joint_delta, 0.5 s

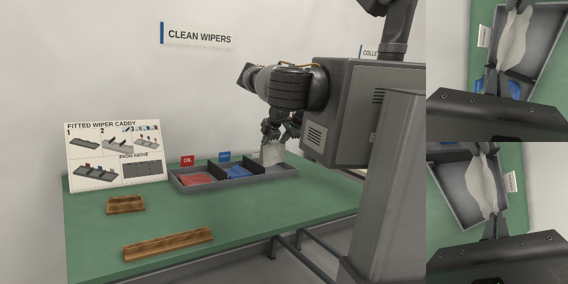R joints 92 4 -120 61 -39 -4 45, 734 -37 177, 47 23 -85, 82 25 52, 4. L joints 91 2 -113 67 -61 -21 81, 701 78 176, 52 8 -85, -82 -24 -52, 3. Torso joints 846. Base. Camera -665 578 583, 94 -16 -28, -15 -99 6

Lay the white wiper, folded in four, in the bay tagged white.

R396433473272637540392499 L437452424343620465434497 B500500500
